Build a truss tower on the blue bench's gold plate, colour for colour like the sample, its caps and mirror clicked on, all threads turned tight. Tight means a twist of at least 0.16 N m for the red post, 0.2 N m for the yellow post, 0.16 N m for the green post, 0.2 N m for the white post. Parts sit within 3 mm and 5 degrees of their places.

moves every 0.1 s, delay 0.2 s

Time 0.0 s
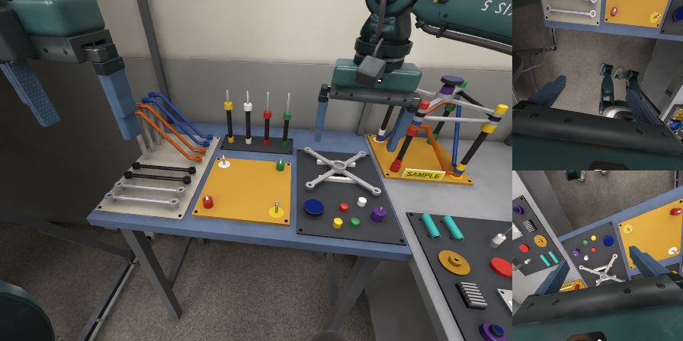C539 R543556338501600501404500528110e591512281 L450535314500600500596500473110e392486266 E516539

hold
L498498498501500500500
L495495495503500500500
L489490490507500500500
L482483483510500500500
L476477478513499501500
L473473475515498502500
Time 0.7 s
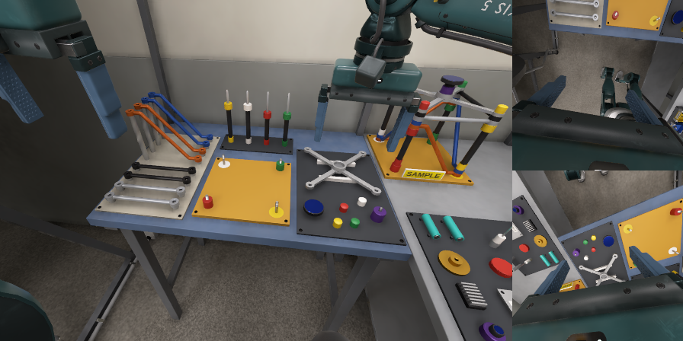C539 R543556338501600500404500528110e591512281 L445530310500600509596502473110e387490259 E516539

L473471474515498502500
L473472474514497503500e488519468
L477480472512495503500e495513459
L484491467509493501500e500512452
L492499463506495496500e499519454
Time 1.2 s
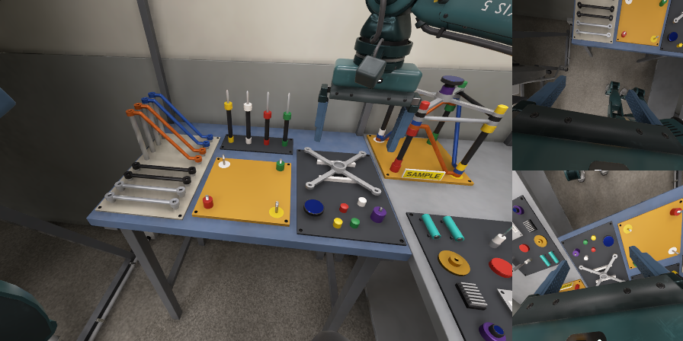C539 R543556338501600500404500528110e591512281 L431516296496593535597512480110e378502241 E516539

L497502461506498490500e493533466
L499499463506501487500e492538473
L498494466507502487500e497535474
L498490472506502490500e499526481
L498492481504502494500e499517491
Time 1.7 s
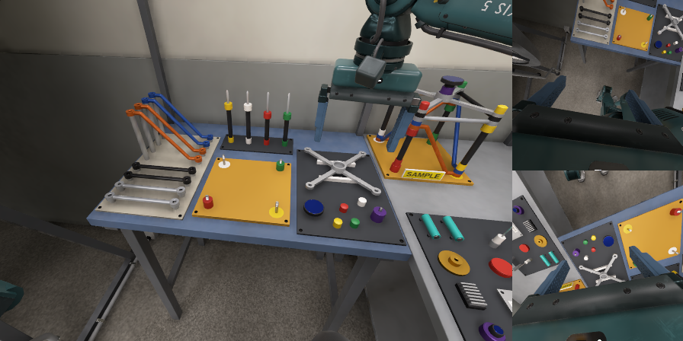C539 R543556338501600501404500528110e591512281 L429515276511587547599497484110e376519223 E516539

L498495491502501497500
L499498497
hold
hold
hold
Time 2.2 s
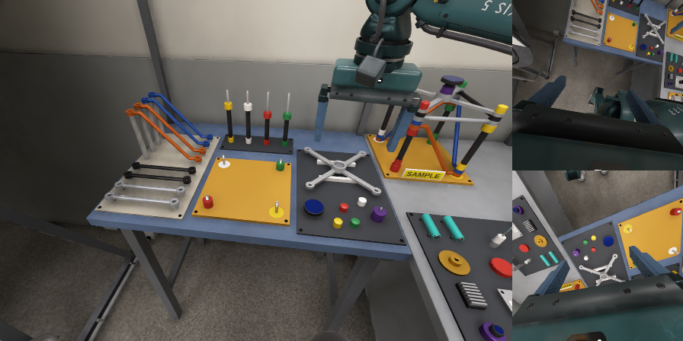C539 R543556338501600501404500528110e591512281 L428512271517584551598491482110e376523220 E516539

R500498500 L500498500
R500492500e500492500 L500492500e500492501
R500483500e500483500 L500484500e499484501
R500477500e500478500 L500477500e500478500
R500475500e499478500 L500474500e501475499
R500476500e499478500 L500476500e501477499
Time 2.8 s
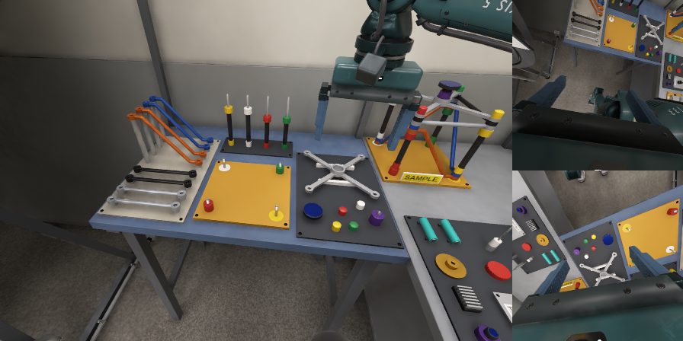C539 R543555339501600501404500528110e591512281 L428512271517584551598492482110e376523220 E516539

R500478500e500479500 L500478500e500479500
R500480500e500479500 L500479500e500480500
R500482500e500480500 L500481500e500481500
R500481500e500480500 L500482500e499482500
R500483500e501481500 L500483500e499483501
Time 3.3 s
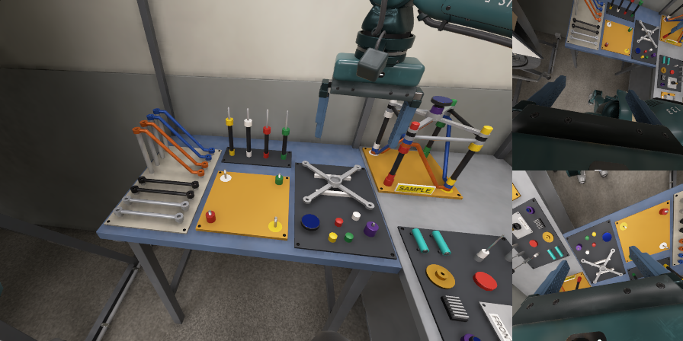C539 R543554339501600501404500528110e591511281 L428510271517584551598492482110e376522220 E516539

R500489500e502485500 L500489500e498488502
Le498496501
hold
R500500500
hold
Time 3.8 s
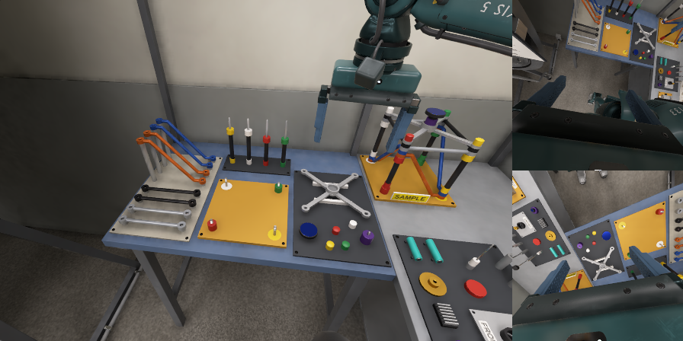C539 R543556339501600500404500528110e591512281 L428513270517584551598492482110e375524220 E516539

L500499500
B501501502
B505504509
B510509520
B517515532
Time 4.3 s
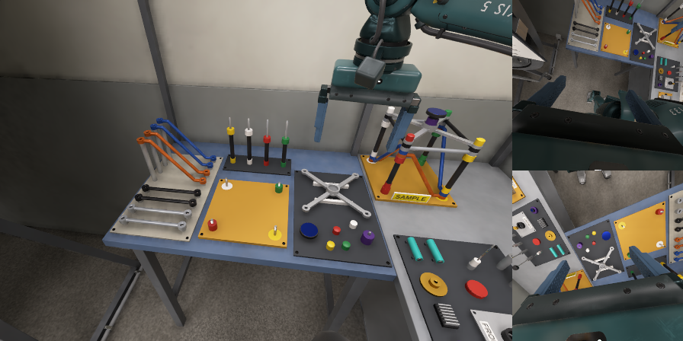C539 R543556339500600501404500528110e591512282 L428513271517584551598492482110e375524221 E516539

B523521543
B527526553
B531530562
B534533568
B537536574
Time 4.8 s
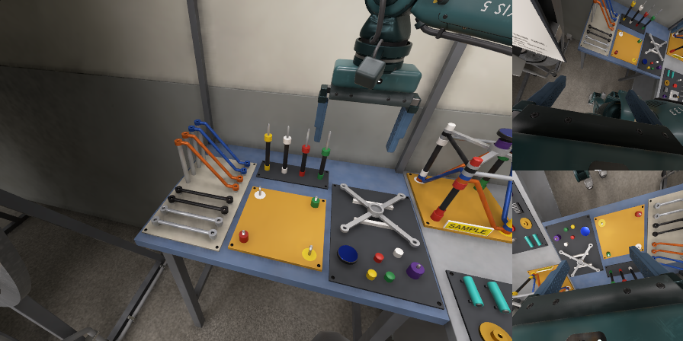C539 R543556339500600501404500528110e591512281 L428513271517584551598492482110e375524220 E516539

B538538577
B539539578
B539538578
B537536574
B534534570
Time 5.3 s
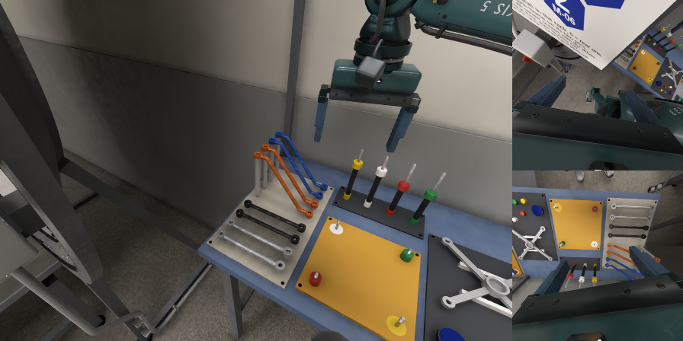C539 R543556338501600500404501528110e591512281 L428513271517584551598492482110e376524220 E516539

B532531564
B528527556
B524522547
B518517536
B512511524
